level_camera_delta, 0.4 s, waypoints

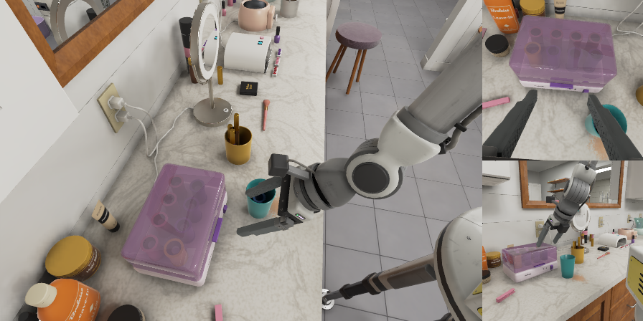R 18 443 221, -63 76 13, 20 0 98, 72. Camera 1484, 1 79 61, 100 -1 0

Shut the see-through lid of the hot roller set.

R500498500
